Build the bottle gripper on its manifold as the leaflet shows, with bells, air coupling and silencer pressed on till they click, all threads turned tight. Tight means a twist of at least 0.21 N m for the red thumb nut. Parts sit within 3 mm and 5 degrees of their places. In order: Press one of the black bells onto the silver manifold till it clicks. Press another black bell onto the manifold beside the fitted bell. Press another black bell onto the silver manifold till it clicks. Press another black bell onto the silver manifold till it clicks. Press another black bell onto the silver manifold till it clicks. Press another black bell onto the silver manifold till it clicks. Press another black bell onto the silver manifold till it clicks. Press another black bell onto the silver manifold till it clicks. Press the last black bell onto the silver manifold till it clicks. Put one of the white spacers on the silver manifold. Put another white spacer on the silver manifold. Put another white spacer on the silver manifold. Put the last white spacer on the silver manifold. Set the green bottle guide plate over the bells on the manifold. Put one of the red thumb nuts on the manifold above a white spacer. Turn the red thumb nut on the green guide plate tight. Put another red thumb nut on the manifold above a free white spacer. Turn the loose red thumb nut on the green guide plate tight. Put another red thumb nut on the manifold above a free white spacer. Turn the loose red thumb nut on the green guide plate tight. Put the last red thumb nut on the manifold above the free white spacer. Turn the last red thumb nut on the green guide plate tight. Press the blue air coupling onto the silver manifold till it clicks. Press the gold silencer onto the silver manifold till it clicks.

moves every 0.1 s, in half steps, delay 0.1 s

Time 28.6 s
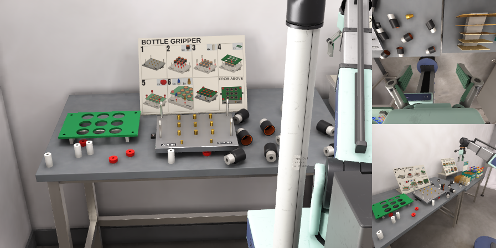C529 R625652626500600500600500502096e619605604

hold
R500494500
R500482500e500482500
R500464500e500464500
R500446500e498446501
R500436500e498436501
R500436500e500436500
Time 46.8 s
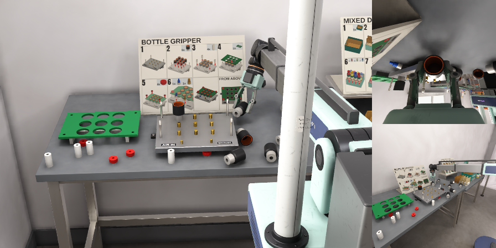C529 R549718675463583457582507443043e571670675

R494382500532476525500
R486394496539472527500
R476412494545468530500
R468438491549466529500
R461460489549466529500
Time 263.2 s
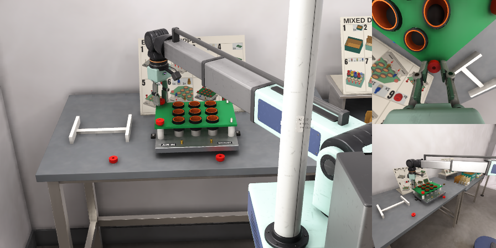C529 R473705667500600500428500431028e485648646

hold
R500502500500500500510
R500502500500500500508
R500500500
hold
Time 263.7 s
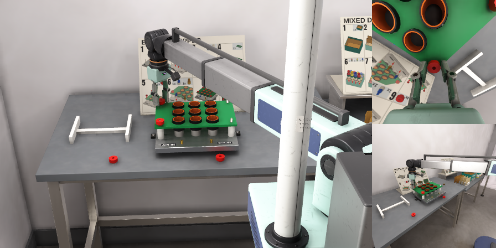C529 R473706667500600500426500433039e485649646

R500498500500490500500
R500500500500452500500
R500500500500408500500
R500500500500376500500
R500500500500364500500
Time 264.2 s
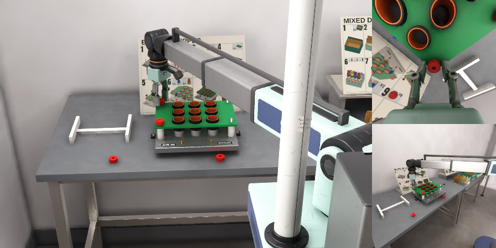C529 R473705667500600500444500417037e485648646

R500500500500362500500
R500500500500360500500
R500500500500360500500
R500500500500360500500
R500500500500360500500
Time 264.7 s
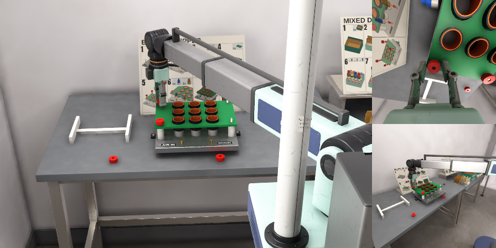C529 R473705667500600500542500409037e486648645

R500500500499360498500
R500500500499360498500
R500500500500360500500
R500500500500360500500
R500500500500360500500
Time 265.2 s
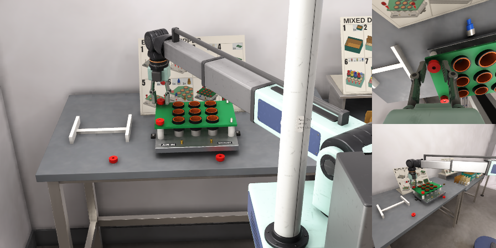C529 R473705667500600500600500490037e485648646

R500500500500360500500
R500500500500360500500
R500500500500360500500
R500500500500358500500
R500500500500358500500
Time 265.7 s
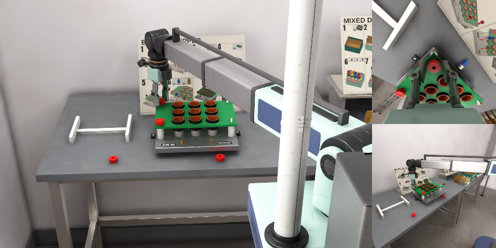C529 R473705667500600500559500581037e486648645

R500500500500360500500
R500500500500360500500
R500500500500360500500
R500500500500360500500
R500500500500360500500
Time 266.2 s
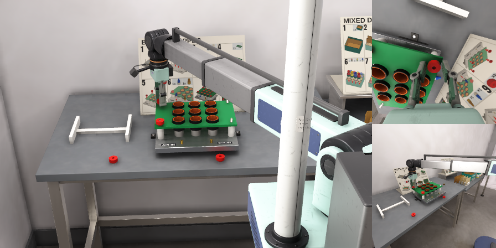C529 R473705667500600500459500591037e486648646

R500500500500360500500
R500500500500360500500
R500500500500360500500
R500500500500368500500
R500500500500406500500
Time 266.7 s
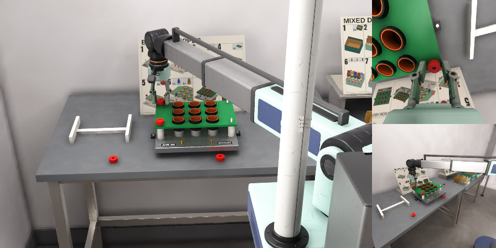C529 R473705667500600500401500511037e486648646

R500500500500450500500
hold
R500500500500496500481
hold
hold
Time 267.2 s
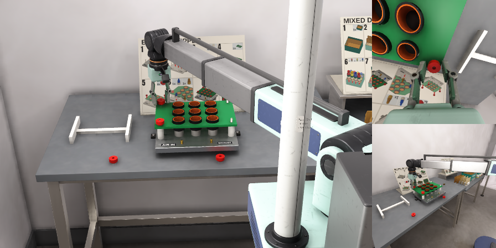C529 R473705667500600500405500469035e485648646

hold
R500500500500508500500
R500500500500548500500
R500500500500592500500
R500500500500624500500
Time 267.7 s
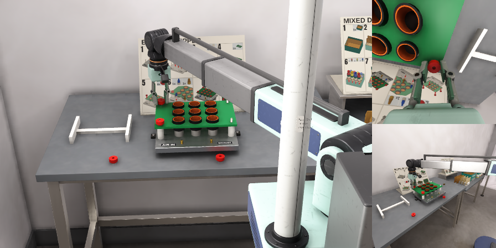C529 R473705667500600500403500476028e485648646

R500500500502636499500
R500500500502640499500
R500500500500640500500
R500500500500640500500
R500500500500640500500
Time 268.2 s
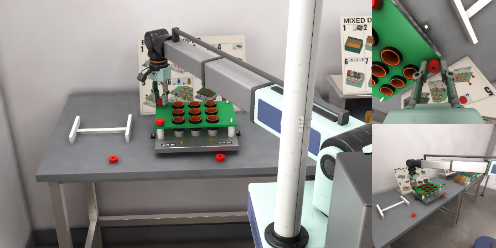C529 R473705667500600500426500567028e485648646

R500500500500640500500
R500500500500640500500
R500500500500640500500
R500500500500640500500
R500500500500640500500
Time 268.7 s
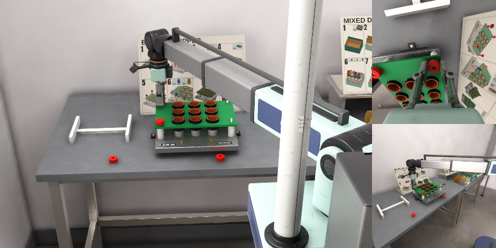C529 R473705667500600500520500598028e485648646

R500500500500642500500
R500500500500642500500
R500500500500640500500
R500500500500640500500
R500500500500640500500
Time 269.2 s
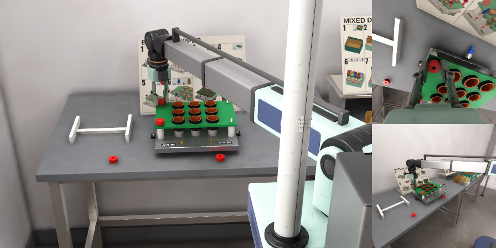C529 R473705667500600500595500531028e486648646

R500500500500640500500
R500500500500640500500
R500500500500640500500
R500500500500642500500
R500500500500642500500
